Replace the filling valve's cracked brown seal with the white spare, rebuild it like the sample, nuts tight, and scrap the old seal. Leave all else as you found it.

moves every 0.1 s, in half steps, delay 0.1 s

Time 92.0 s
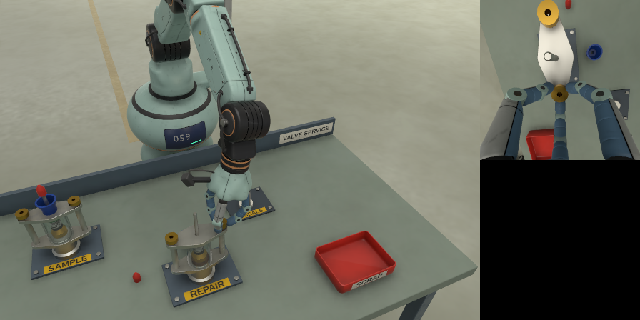C537 R490654392480598492516511598023t500480647i517509646m484510645e473549466

R499502498512432508500
hold
R501502498502496501500
hold
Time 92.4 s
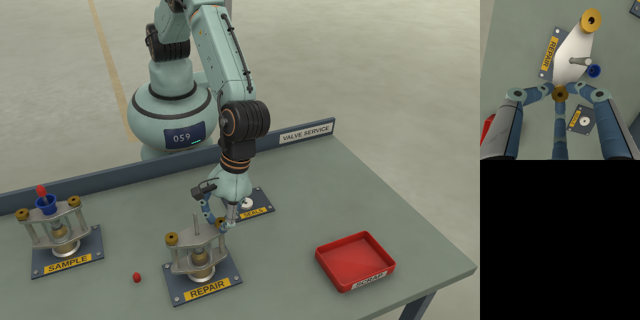C537 R490654391480598492475503597023t500481646i517510647m484510645e473549466

hold
R500500500500500500500
hold
Ri489492493m509491496
hold
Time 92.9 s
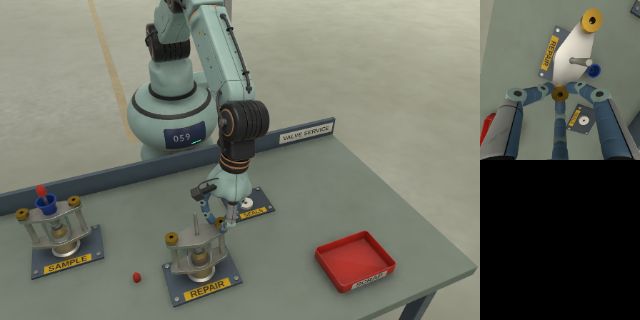C537 R490654391481598492474502597023t500481646i517510647m484510645e473549466

Rt500509496i490493495m507493497
R502502501498502506500t500504498i496497498m503497499
R502504501495506509500t500499500i501500500m500501500
R502504501486540505500t500497500i502502500m498501500
R500502500478584496500t500496500i504503500m496502500
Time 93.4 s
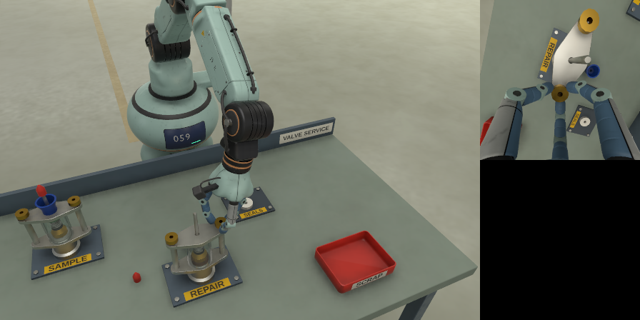C537 R490654392477597491480504598026t500479647i519510647m483511646e474550466

R501500498474606489500t500493500i506505499m493503500
R501500498472612488500t500495500i505503499
R500500500472614488500m497501501
R500500500472610488500i501500500m499500501
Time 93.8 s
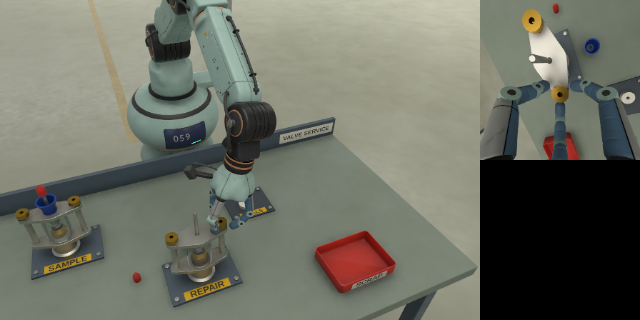C537 R490654391476597490555522581039t500473647i524514647m477514646e475550466

R501500498472612488500
R501500498473612486500
R500500500473610486500
R500500500472612488500
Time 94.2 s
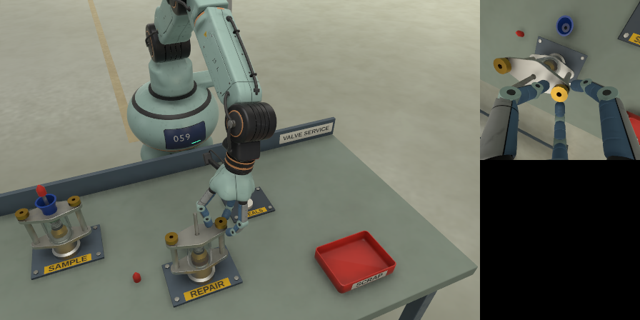C537 R490654391476597490597525507040t500472647i524514647m476514647e475550466

R500500500472612488500
R500500500472612488500
R498500499473610486500
R498500499473612486500
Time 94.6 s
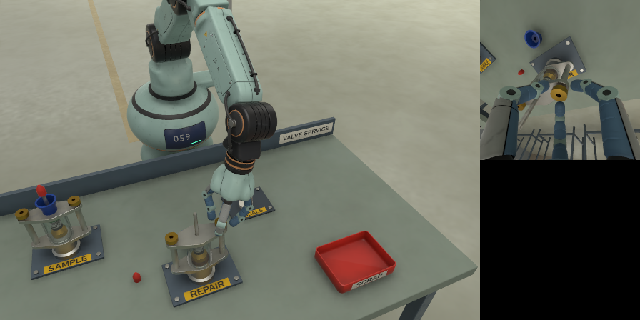C537 R490654391475596490569510428039t500472647i524514647m476513647e475550466

R498500499472612488500
R500500500472612488500
R500500500473610486500
R500498500473612486500
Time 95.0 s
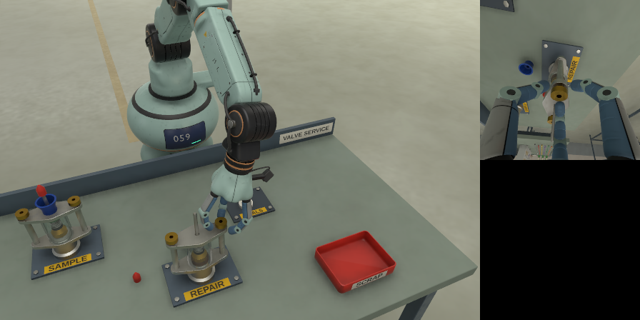C537 R490654391475596490493488401039t500472647i524514647m476513647e475550466

R500500500472614488500
R500500500472612488500t500503500i497499500m502499500
R499500502470610488500t500503499i496498499m504498499
R499500502470612488500t500502500i498499500m502499500
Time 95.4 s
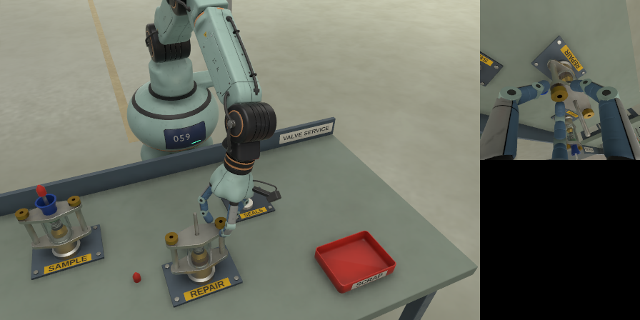C537 R490654391475596490422474444037t500474647i523513647m477513647e475550466

R500500500473614486500
R500500500473610486500
R500500500473612486500
R500500500475608485500t500503500i497498500m503498500
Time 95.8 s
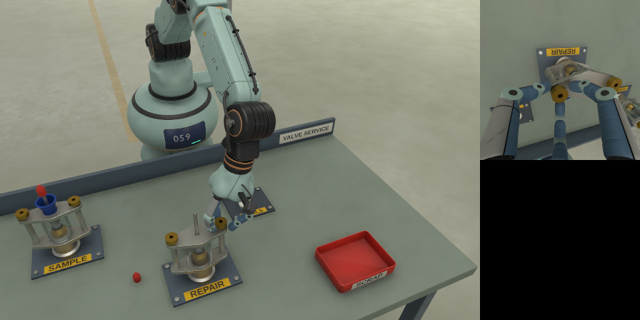C537 R490654391476597490406479527034t500475647i522513647m479512647e475550467

R500500500485574488500t500505500i496498500m504498500
R500500500496528491500t500505500i496497500m504498500
R500500500501502496500t500505500i496497500m505497500
R500500500502490499500t500503500i495497500m500499500
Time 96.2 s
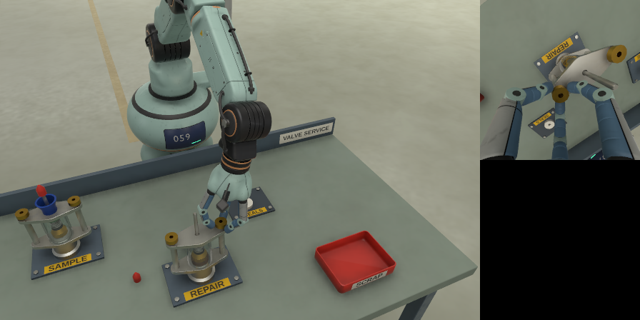C537 R490654391479597492425490566027t500479647i519511647m481511647e474550466

R500500500509460505500t500502499i497499499m503498499
R498502499516422509500t500506497i492496496m508496496
R500502500520398510500t500507497i492494495m511495495
R500500500522390510500t500508496i492493495m512495494
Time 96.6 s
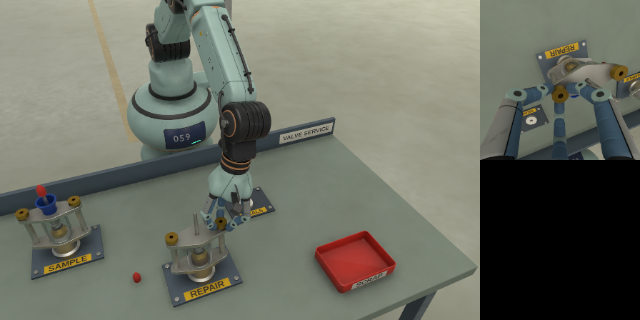C537 R490654391479598492406483529024t500480646i516510647m481510647e473550466

R498500499524388511500i491493495m513495494
R498500499524386511500t500509496i490492494m515494493
R498498499524384513500
R498498499524386513500i491493495
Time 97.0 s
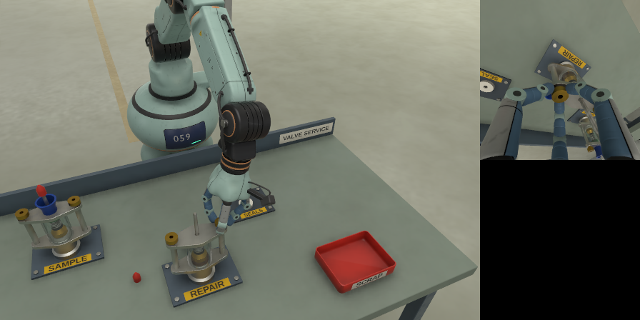C537 R490654391480598492418479447023t500481646i516510646m482509647e473550466

R498500499524386513500
R498500499524388511500
R498500499524386511500
R499500498524384513500
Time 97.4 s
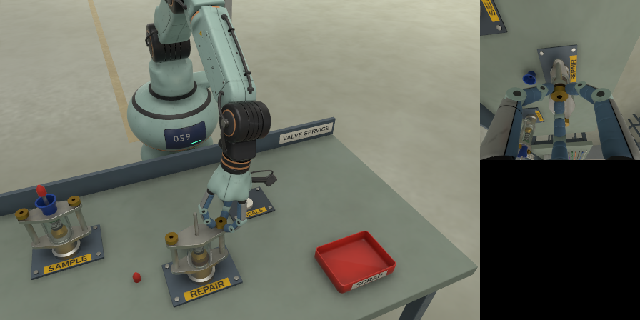C537 R490654391480598492488489401023t500480646i515509645m482509647e473550466

R499500498524386513500i493494497
R499500498524386513500
R498500499524386513500
R498500499522386512500
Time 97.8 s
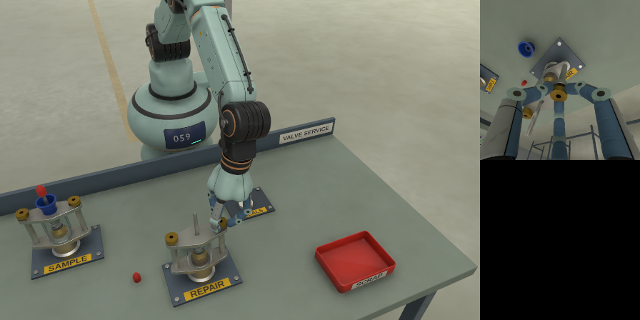C537 R490654391480598492567508427023t500479647i516508644m482508647e473550466

R499500498522386512500
R499500498524386513500
R501500498524388513500
R500500500524386513500t500511495i491495497m512496494
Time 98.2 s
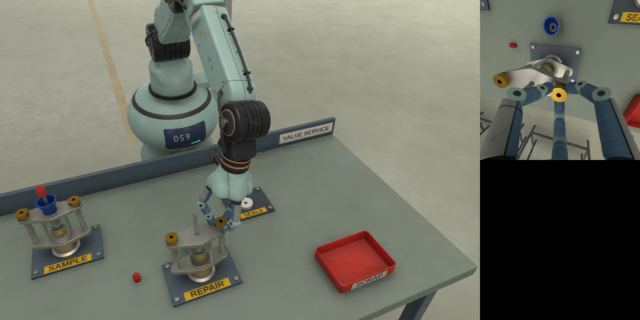C537 R490654391480598492598520504023t500479647i517508645m484509646e473550466

R500500500524384513500
R500502500524386513500
R498502499524386513500
R498500501522386510500i488494495m509495496
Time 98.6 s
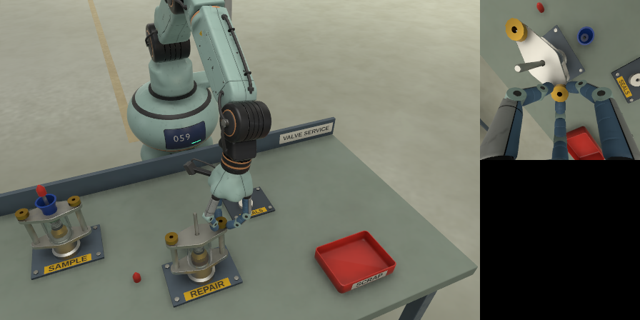C537 R490654391480598492558518579023t500480646i519509646m485509645e473550466

R498500501522386510500
R498500499522388512500
R498502499514424508500
R498502499507470504500
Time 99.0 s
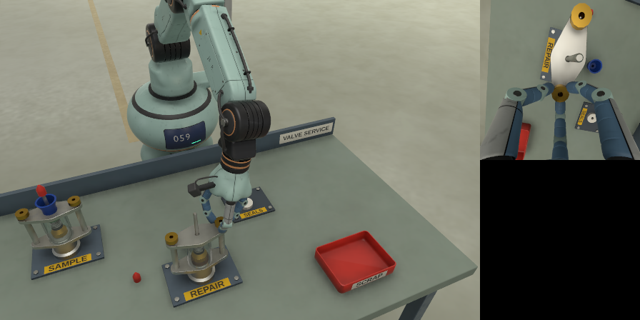C537 R490654391480598492481505598023t500481646i518510647m484510645e473549466

hold
hold
R500502500496502505500t500506498i493495497m506496498
R500502500494510509500t500501500i499499500m501499500
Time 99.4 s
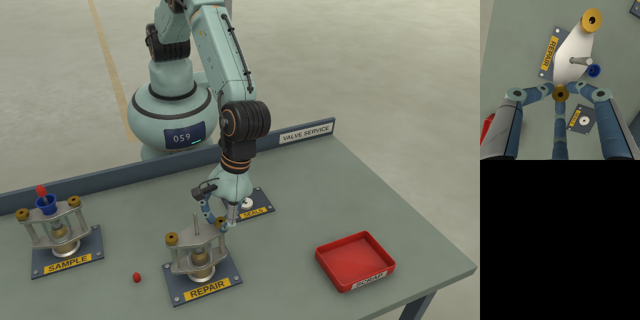C537 R490654391480598492475503597023t500481646i518510647m484510645e473550466

R499502502485550502500t500498500i501501500m499501500
R500502500477590494500t500496499i503502499m497502500
R500502500472610488500t500494499i505504499m494503500
R500500500473612486500t500494500m492503501
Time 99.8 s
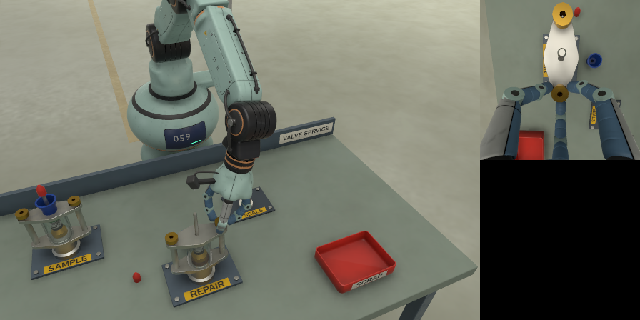C537 R490654391476596490520515597029t500477646i520511647m482512645e475550467

R500500500473612486500t500496501m495502501
R501500498472614488500
R501500498472612488500
R501500498473610486500m500500501
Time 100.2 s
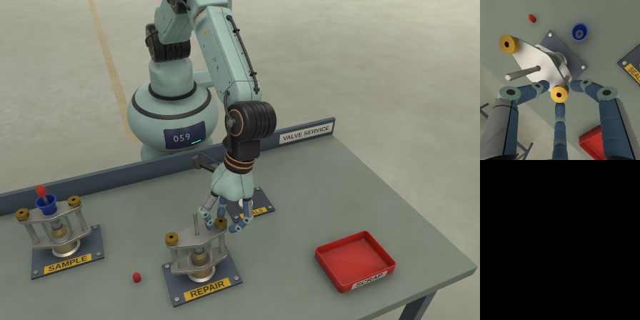C537 R490654391475596490585526545039t500472646i524514647m477514646e475550467

R500500500473614486500
R500500500473614486500
R500500500472612488500
R500500500472612488500
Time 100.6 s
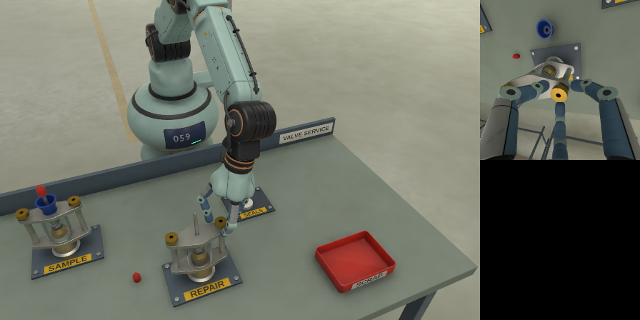C537 R490654391476597490590519461040t500472647i524514647m476514647e475550467

R500500500473612486500
R498500499473610486500
R498500499472614488500
R500500500472612488500
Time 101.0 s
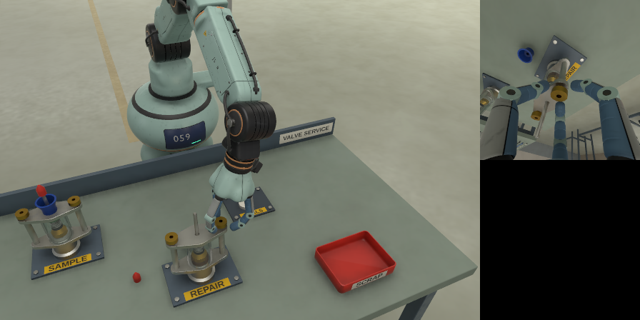C537 R490654391476597490530498405040t500472647i524514647m476514647e475550467

R500500500472610488500
R500498500471612486500
R498500499471612486500
R498500499473612486500m501499500
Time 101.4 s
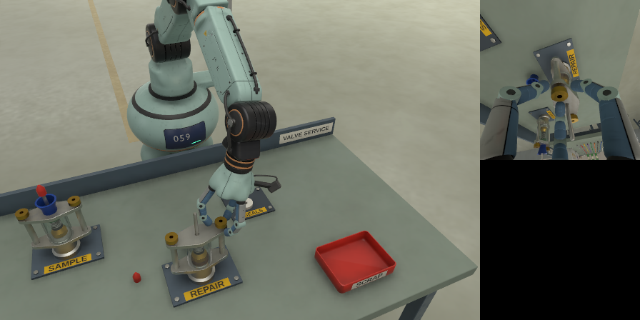C537 R490654391476596490449478417040t500472647i524514647m476514647e475550467

R499500502472612488500t500504499i495497498m505497498
R499500502472612488500t500503500i498499500m502499500
R502500501473612486500t500503499i496498499m504497499
R500500500473612486500t500499501i501501501m499500501
